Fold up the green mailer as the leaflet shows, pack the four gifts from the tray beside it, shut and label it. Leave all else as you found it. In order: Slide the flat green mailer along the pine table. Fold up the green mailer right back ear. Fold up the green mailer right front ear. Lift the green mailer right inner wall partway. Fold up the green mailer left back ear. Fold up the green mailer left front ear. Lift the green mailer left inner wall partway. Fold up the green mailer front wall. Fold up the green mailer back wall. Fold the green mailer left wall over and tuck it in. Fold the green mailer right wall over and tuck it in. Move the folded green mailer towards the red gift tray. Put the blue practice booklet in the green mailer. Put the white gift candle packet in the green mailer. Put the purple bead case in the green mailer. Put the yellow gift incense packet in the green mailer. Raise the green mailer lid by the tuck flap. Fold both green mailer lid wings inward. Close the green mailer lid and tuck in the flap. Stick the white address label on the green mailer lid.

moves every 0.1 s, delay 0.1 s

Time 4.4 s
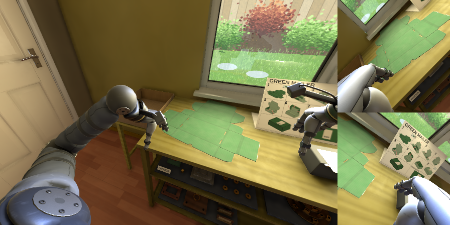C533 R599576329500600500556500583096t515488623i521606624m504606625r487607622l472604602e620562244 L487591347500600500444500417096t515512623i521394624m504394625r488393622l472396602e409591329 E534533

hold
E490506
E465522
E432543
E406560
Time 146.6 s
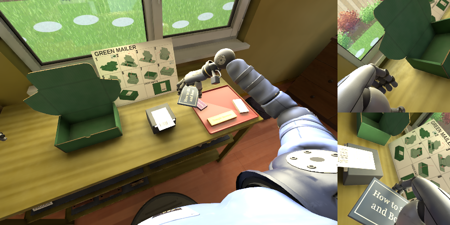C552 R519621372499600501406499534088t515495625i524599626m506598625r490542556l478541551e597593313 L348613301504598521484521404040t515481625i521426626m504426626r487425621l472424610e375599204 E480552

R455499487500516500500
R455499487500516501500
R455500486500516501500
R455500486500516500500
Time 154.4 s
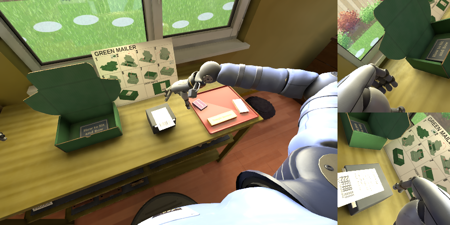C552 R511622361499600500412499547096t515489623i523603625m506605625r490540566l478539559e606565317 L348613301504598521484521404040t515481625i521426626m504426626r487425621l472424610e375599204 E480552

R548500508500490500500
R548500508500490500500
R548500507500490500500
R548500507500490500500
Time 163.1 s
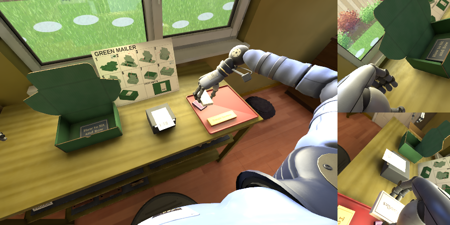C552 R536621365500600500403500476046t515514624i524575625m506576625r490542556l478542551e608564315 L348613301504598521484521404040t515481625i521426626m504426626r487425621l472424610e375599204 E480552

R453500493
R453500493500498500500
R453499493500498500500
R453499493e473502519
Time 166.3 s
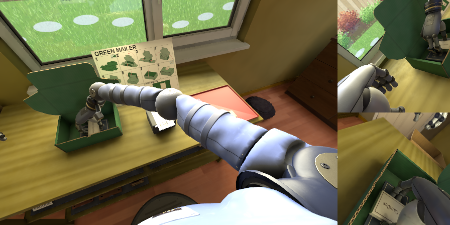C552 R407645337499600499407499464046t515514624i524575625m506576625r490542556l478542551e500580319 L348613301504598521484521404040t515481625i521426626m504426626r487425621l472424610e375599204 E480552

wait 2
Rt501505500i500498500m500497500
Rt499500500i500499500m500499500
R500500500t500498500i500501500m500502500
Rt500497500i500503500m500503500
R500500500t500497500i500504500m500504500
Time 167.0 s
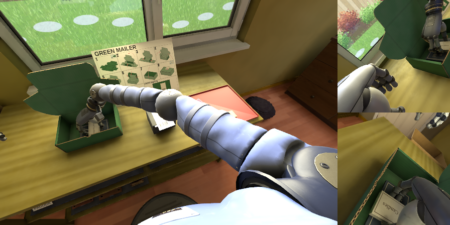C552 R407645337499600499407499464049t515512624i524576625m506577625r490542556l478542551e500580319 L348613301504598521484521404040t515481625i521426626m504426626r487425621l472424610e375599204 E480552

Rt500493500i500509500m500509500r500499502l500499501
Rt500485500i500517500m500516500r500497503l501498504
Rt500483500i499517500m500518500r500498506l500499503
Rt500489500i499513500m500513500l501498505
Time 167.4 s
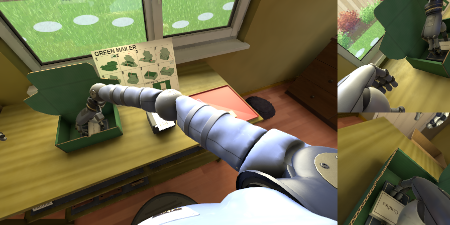C552 R407645337499600499407499464074t515501625i524590626m506590625r490540558l478541553e500580319 L348613301504598521484521404040t515481625i521426626m504426626r487425621l472424610e375599204 E480552

Rr500500503l500500503
Ri500502500r500500502l500500503
Rr500500502l500500502
Rr500500502
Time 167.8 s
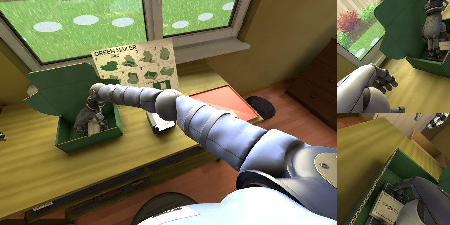C552 R407645337499600499407499464090t515494625i524599626m506599625r490540564l478540558e500580319 L348613301504598521484521404040t515481625i521426626m504426626r487425621l472424610e375599204 E480552

Rr500500502
R500494500r500500502l501500501
R500484500
R501472501
R502462501l500499501
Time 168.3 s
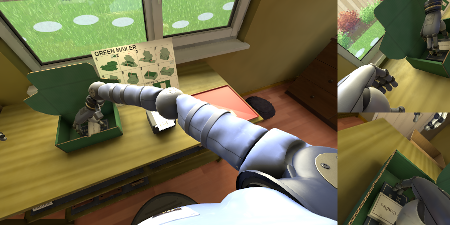C552 R407640337499600499407499464090t515494625i524599626m506599625r490540566l479540559e502577321 L348613301504598521484521404040t515481625i521426626m504426626r487425621l472424610e375599204 E480552

R506461502500501500500
R514467504500504500500e522480520
R525477508500507500500e533482524
R536488513499509500500
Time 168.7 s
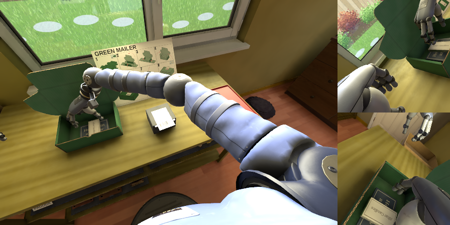C552 R411625339499600500405499468090t515494625i524599626m506599625r490540566l479539560e512568330 L348613301504598521484521404040t515481625i521426626m504426626r487425621l472424610e375599204 E480552

R542495515499510500500
R545498516500511500500
R545499515500512500500
R545500515499512499500e548491509
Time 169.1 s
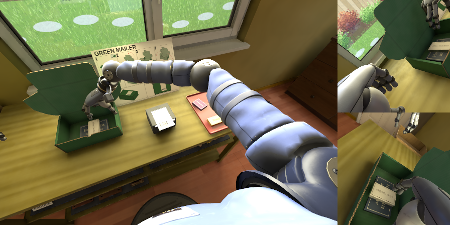C552 R430622345499600500401499484090t515494625i524599626m506599625r490540566l479539560e534566338 L348613301504598521484521404040t515481625i521426626m504426626r487425621l472424610e375599204 E480552

R546500515499511499500e546490506
R546499515500511500500e546492503
R545499515500511500500e545494500
R545499515500512499500e544493497
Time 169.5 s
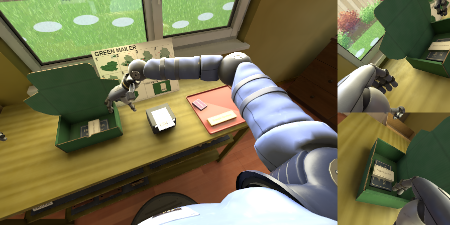C552 R450623352498600500400498502090t515494625i524599626m506599625r490540566l479539560e555563340 L348614301504598521484521404040t515481625i521426626m504426626r487425621l472424610e375599204 E480552

R546501514500512499500e542493495
R545500514500511500500
R546500514499511500500
R546499514499512500500
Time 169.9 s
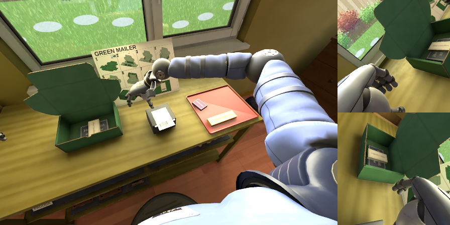C552 R471622358499600500402499520090t515494625i524599626m506599625r490540566l479539560e574560336 L348613301504598521484521404040t515481625i521426626m504426626r487425621l472424610e375599204 E480552

R546500514500512499500
R546500514500511499500e534496485
R545500514500511500500e534494483
R545500515500512500500
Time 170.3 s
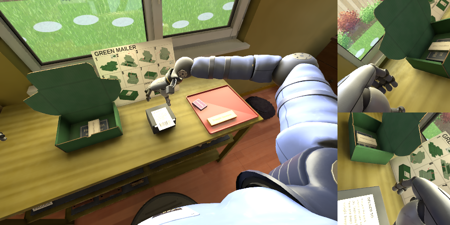C552 R491622365499600500407499538090t515494625i524599626m506599625r490540566l479539560e590559329 L348613301504598521484521404040t515481625i521426626m504426626r487425621l472424610e375599204 E480552

R546500514500512499500
R546500514500512499500
R545503514500512500500
R545508514500512500500
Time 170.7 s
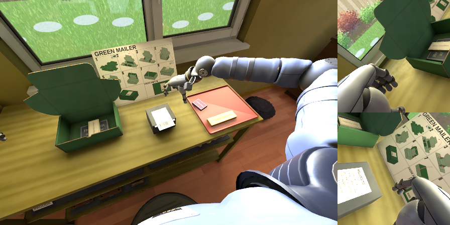C552 R512622371499600501416499554090t515494625i524599626m506599625r490540566l479539560e603559320 L348613301504598521484521404040t515481625i521426626m504426626r487425621l472424610e375599204 E480552

R544513514500512500500
R542518514500512500500
R539521512500511500500e512502487
R536523511500511499500e509501490
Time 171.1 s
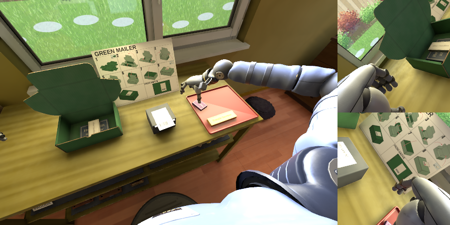C552 R531629377499600501428499569090t515494625i524599626m506599625r490540566l479539560e611560313 L348613301504598521484521404040t515481625i521426626m504426626r487425621l472424610e375599204 E480552

R530520509500509499500e506502493
R521515506500506500500
R512508504500504500500
hold
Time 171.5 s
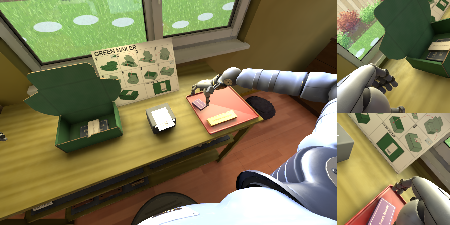C552 R542637381499600500436499577090t515494625i524599626m506599625r490540566l479539560e613561310 L348613301504598521484521404040t515481625i521426626m504426626r487425621l472424610e375599204 E480552

hold
R500500500
R500500500
R499504500
R498510499
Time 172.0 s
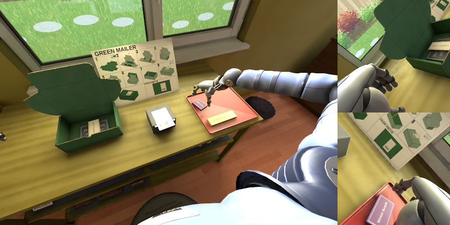C552 R543637381499600501437499578090t515494625i524599626m506599625r490540566l479539560e612561310 L348613301504598521484521404040t515481625i521426626m504426626r487425621l472424610e375599204 E480552

R499515499500501500500
R500516500
R500515500
R500513500
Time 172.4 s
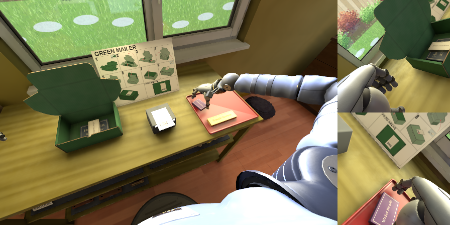C552 R543644381499600500438499578090t515494625i524599626m506599625r490540566l479539560e611563312 L348613301504598521484521404040t515481625i521426626m504426626r487425621l472424610e375599204 E480552

R500509500
R500504500
hold
hold
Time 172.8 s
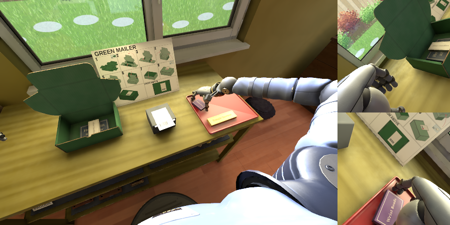C552 R542647381499600501438499578090t515494625i524599626m506599625r490540566l479539560e610564312 L348613301504598521484521404040t515481625i521426626m504426626r487425621l472424610e375599204 E480552

Rt500504500i500496500m500495500
R500500500
R500499500i500496500m500495500
Rt500503500i500496500m500495500
Rt500503500i500496500m500495500
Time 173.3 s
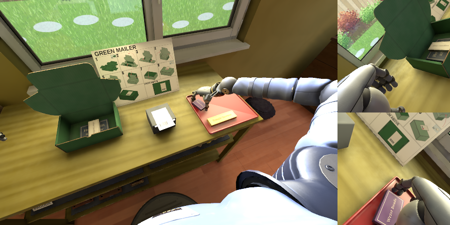C552 R542647381500600501438499578081t515498625i523594626m506594625r490540566l479539560e610564312 L348613301504598521484521404040t515481625i521426626m504426626r487425621l472424610e375599204 E480552

Rt500503500i500496500m500495500
Rt500503500i500496500m500495500
Rt500503500i500496500m500495500
Rt500503500i500496500m500495500
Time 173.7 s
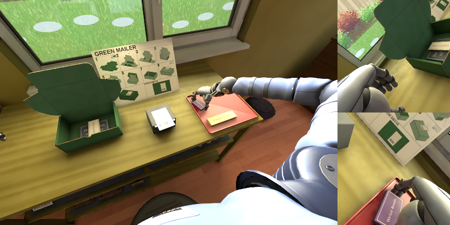C552 R542647381500600500438499578072t515502625i523589626m506588625r490540566l479539560e610564312 L348613301504598521484521404040t515481625i521426626m504426626r487425621l472424610e375599204 E480552

Rt500503500i500496500m500495500
Rt500498500i500496500m500501500
Ri500496500m500501500
Rt500502500i500501500m500499500
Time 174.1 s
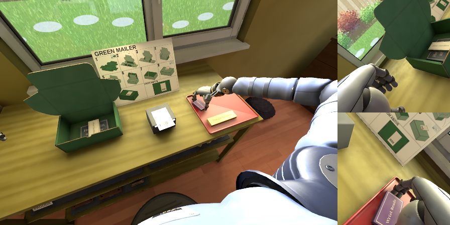C552 R542647381500600501438499578070t515501625i523585626m506586625r490540566l479539560e610564312 L348613301504598521484521404040t515481625i521426626m504426626r487425621l472424610e375599204 E480552

Rt501508500i500499500m500496500r500501499l500500498
Rt501511501i500498500m500495500r500500497l501500497
Ri500496500
Rt500508500i500495500m500494499r500500497l501501497
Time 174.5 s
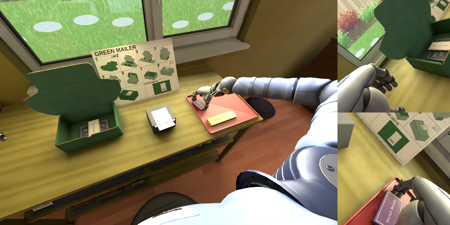C552 R542647381500600501438499578067t515504625i524586626m506585625r490540563l479539557e610564312 L348613301504598521484521404040t515481625i521426626m504426626r487425621l472424610e375599204 E480552

Rr500500497
Rl501500498
Rr500500497l500500498
hold
Ri500497500m500496500r500501497l500500498
hold
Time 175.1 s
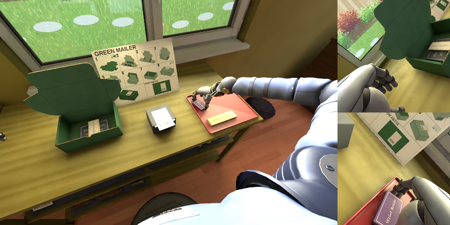C552 R542647381500600501438499578066t515503624i524585626m506584625r490540558l479540553e610564312 L348613301504598521484521404040t515481625i521426626m504426626r487425621l472424610e375599204 E480552

Rr500501498l500501498
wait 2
Rr499501499l500501499
hold
R500497500
R500490500r500502499
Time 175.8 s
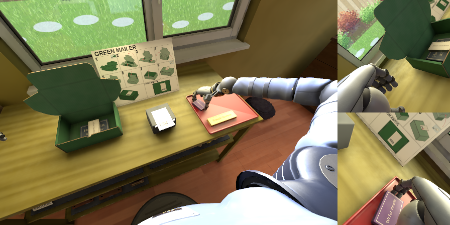C552 R542646381500600500438499578066t515503624i524585626m506585625r490542556l478541551e611564312 L348613301504598521484521404040t515481625i521426626m504426626r487425621l472424610e375599204 E480552

R500485500
R500482500
R500483500
R500486500
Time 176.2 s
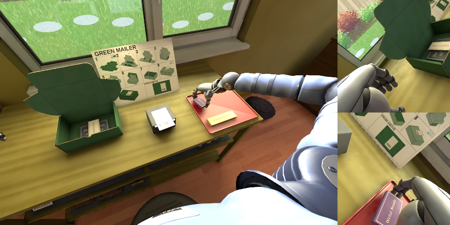C552 R542639381500600501438499578066t515503624i524585626m506585625r490543556l478541551e612562311 L348613301504598521484521404040t515481625i521426626m504426626r487425621l472424610e375599204 E480552

R500491499
R500496500
hold
hold
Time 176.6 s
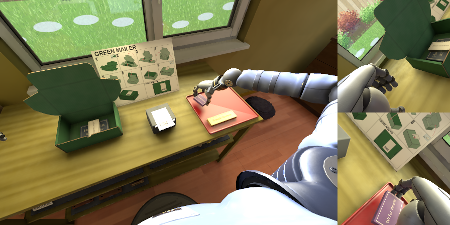C552 R542637381500600501438499578066t515503624i524585626m506585625r490543556l478541551e613562310 L348613301504598521484521404040t515481625i521426626m504426626r487425621l472424610e375599204 E480552

hold
R493493497500501500500
R485485495500502500500
R476477493500503500500
R470473491500503500500e492492510
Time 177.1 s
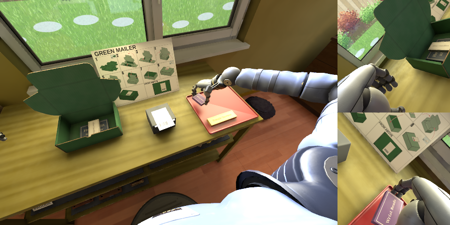C552 R538632380499600500439499580066t515503624i524585626m506585625r490543556l478541551e612561311 L348613301504598521484521404040t515481625i521426626m504426626r487425621l472424610e375599204 E480552

R465475489500503500500
R461478488500504500500
R458485487500504500500
R457492487500504500500
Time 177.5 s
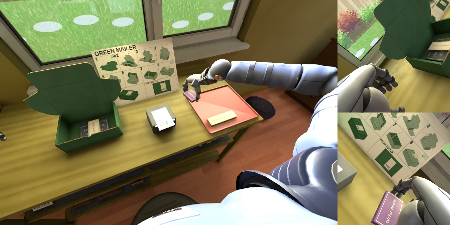C552 R522622375499600501444499583066t515503624i524585626m506585625r490543556l478541551e605559319 L348613301504598521484521404040t515481625i521426626m504426626r487425621l472424610e375599204 E480552

R456497486500504500500
R455499485500504500500e467501524
R455500486500504500500e465502523
R455500486500504500500e461502522
